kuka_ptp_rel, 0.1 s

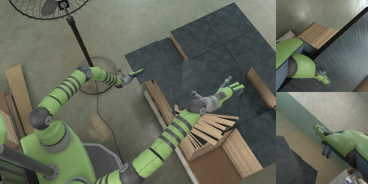R joints -4 47 22 51 109 -33 -148, 932 -161 1216, 48 -9 -87, 88 13 47, 0, tips 73 112 91, 22 79 122, 5 84 130. L joints 43 93 11 57 -7 -31 123, 766 529 501, 99 9 -7, 10 -35 93, 14, tips 16 -34 148, 23 -66 145, 6 -60 145. Torso joints 449. Camera 410 -478 2505, 11 39 -91, 90 -44 -8

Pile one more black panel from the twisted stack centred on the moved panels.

L: GRIP(0.0)
